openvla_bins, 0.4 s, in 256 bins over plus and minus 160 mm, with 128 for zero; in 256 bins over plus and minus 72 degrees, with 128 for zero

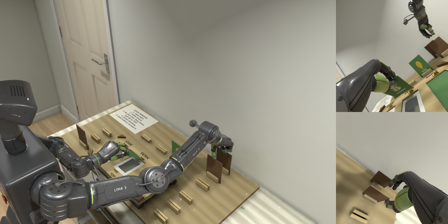R 228 188 1385, 1 82 57, 74 -39 55, 36, tips 15 21 125, 24 73 126, 6 72 125, -10 40 66, -21 39 59. L -198 192 1436, 54 19 82, -51 85 14, 0, tips 15 -42 125, 23 -55 126, 6 -55 125, -10 -42 58, -22 -41 52. Base. Camera 1977, -2 -82 -57

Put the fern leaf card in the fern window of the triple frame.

128 128 128 128 128 128 96 128 128 128 128 128 128 128 128 128 128 128 128 128 128 128 122 137 125 117 137 118 0 128 128 128 128 128 128 128 128 128 128 128 128 128 128 128 128 128 128
